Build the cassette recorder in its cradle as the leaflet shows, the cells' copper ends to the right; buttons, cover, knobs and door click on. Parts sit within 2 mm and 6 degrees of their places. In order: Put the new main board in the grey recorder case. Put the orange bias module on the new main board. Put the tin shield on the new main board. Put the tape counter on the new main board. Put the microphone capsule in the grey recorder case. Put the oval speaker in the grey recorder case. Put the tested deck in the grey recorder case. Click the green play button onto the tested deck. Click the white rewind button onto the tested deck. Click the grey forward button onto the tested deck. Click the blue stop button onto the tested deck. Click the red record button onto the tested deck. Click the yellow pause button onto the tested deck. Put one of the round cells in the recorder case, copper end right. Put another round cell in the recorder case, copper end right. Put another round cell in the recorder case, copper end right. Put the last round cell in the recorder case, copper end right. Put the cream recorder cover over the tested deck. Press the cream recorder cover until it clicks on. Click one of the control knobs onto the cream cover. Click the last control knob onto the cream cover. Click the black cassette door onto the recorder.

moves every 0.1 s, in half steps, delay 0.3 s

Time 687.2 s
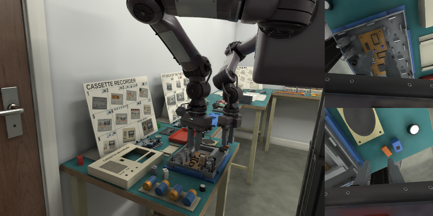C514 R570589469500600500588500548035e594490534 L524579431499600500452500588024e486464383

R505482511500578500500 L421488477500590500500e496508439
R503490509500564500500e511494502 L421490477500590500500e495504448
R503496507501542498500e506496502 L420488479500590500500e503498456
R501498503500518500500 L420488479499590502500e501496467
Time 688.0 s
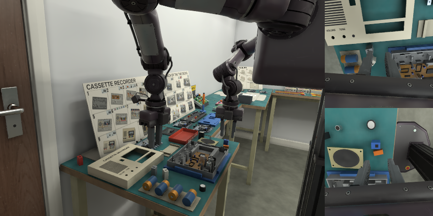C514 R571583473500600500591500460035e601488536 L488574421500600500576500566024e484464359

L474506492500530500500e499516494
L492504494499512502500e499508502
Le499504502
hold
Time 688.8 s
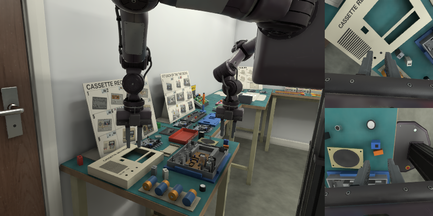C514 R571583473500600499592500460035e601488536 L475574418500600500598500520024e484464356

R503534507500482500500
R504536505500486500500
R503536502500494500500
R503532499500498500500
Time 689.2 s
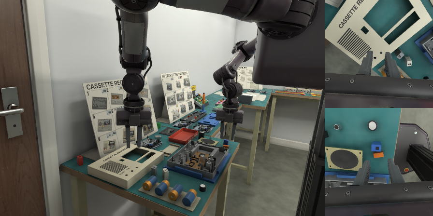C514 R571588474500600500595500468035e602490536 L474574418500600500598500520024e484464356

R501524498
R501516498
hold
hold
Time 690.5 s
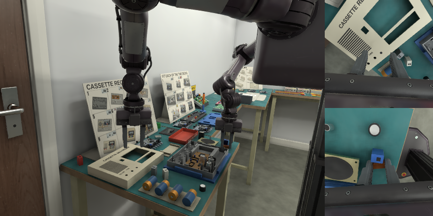C514 R572597475500600500596500473023e603493535 L474574418500600500598500520044e484464356

R497472491502508501500e484490501 L519500554506500502500
R491486482500518500500 L526506586511500502500
R491502482500520500500 L532512609515500503500
R496512488500512500500 L534514620517500504500
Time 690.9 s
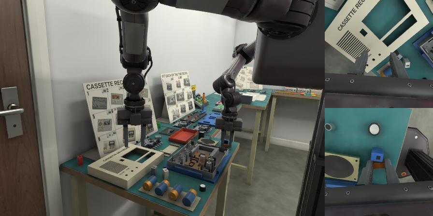C514 R571593474500600500595500470023e602492535 L476574424499600503598500520044e484465360

R499516494500506500500 L537512625517500504500
R502514497 L538510628517500504500e514528585
R501510498 L537512625518500502500e520524584
R501508498 L537512625519500504500
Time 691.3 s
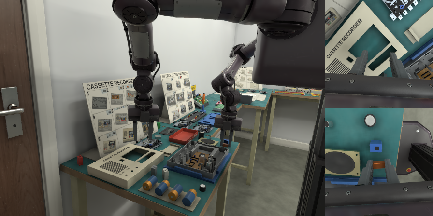C514 R570595471500600500592500461023e598495534 L482577446497599512598500520044e484470376

R501504498 L535512621518500505500
L534510613517500504500
L527510591515500503500
L517514560
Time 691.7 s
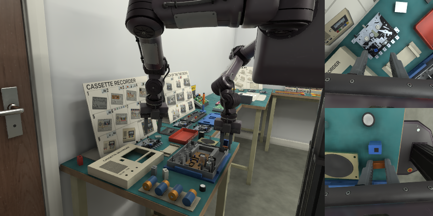C514 R570597471500600500592500460023e598496533 L490580475495597525598500520044e490477394

L507512529506500502500
L502504508
L499500497
hold
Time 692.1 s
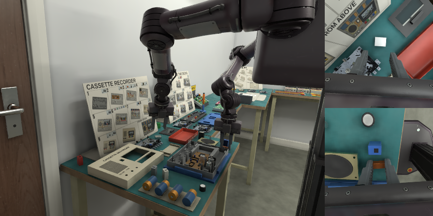C514 R570597472500600500592500460023e598496533 L495583493493594533598500520044e495482404

hold
hold
R499500497500500500515
R499500497500500500513
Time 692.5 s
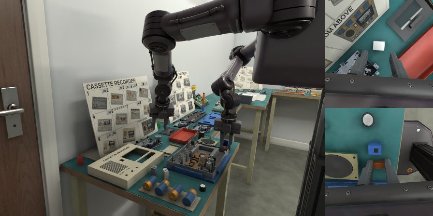C514 R570597471500600500592500460023e598496533 L495583494493594534598500520044e495482404

hold
hold
R501496498
R501482498
R501468498502494501500
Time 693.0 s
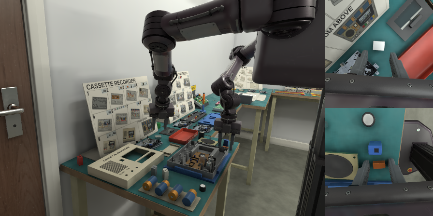C514 R570597471500600500592500460036e598496533 L495583493493594534598500520044e495482404

R501466498500462500500
R499472497500428500500
R502478497500412500500e483478503
R502478497500410500500e480476501
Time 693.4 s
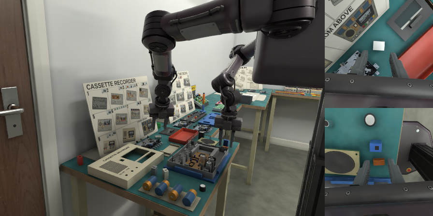C514 R570591472500600500598500479036e598493534 L495583493493594534598500520044e495482404

R501478498500410500500e484476501
R501476498500410500500
R501476498502412501500
R502478497500414500500
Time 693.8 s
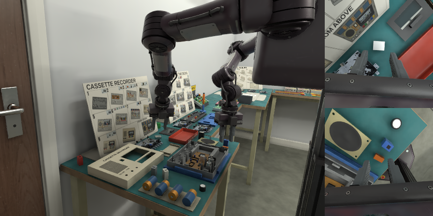C514 R570587472500600500589500546036e595488535 L495583493493594534598500520044e495482404

R499486497501426498500
R499494497500444500500e487484498
R499498497500468500500
R501498498
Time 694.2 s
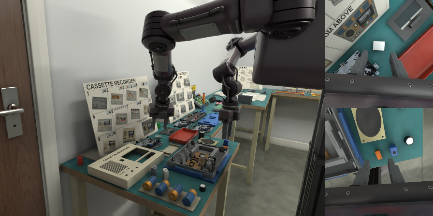C514 R570583472500600500552500585036e593485535 L495583493493594534598500520044e495482404

hold
hold
R501504496500500500490
R501510496
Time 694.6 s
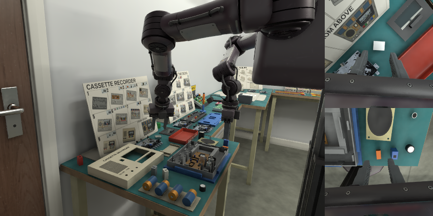C514 R570583472500600500540500592036e592483535 L495583493493594534598500520044e495482404

R501518498
R501524498502502501500
R502528497
R502530497
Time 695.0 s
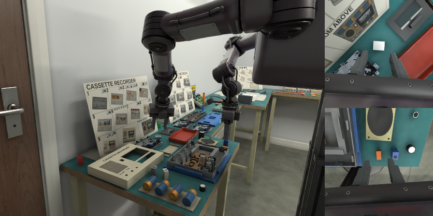C514 R570585471500600500539500592036e592484535 L495583493493594534598500520044e495482404

R501532498
R501530498
R501526498
R501520498
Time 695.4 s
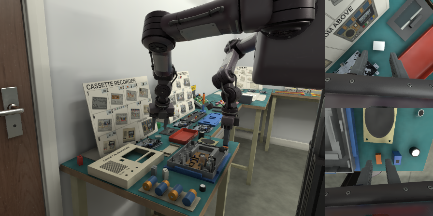C514 R570593472500600501540499592026e591488534 L495583493493594534598500520044e495482404

hold
hold
hold
hold
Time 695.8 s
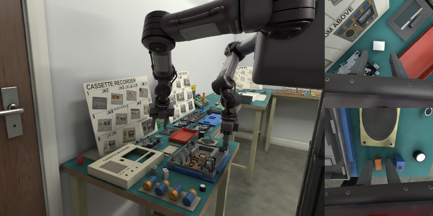C514 R570597471500600500540500592026e591490533 L495583493493594534598500520044e495482404

R499500497
hold
R499498497
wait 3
R501500498500500500474
hold
R501498498
hold
hold
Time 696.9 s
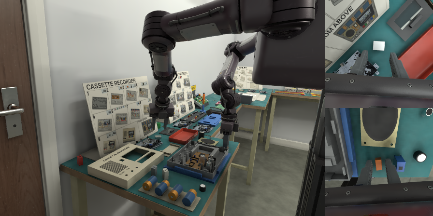C514 R570597471500600500540500592025e591490533 L495583493493594534598500520044e495482404

hold
R499490497 L498496489498500499500
R499474497 L493490471496500499500
R494454488500510500500 L485484441493500500500
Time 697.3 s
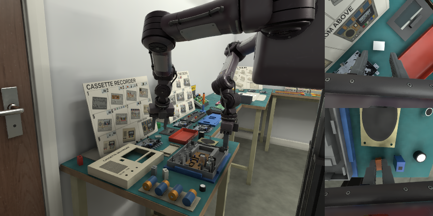C514 R570597472500600500540500592011e591490533 L495583493493594534598500520044e495482404

R479438474500526500500 L478484409489500498500
R459444454501548498500 L470484389488500496500
R434464433501570498500e401508453 L467484375483500496500e471466429
R420484418500584500500e381502433 L465484371482500498500e477462428
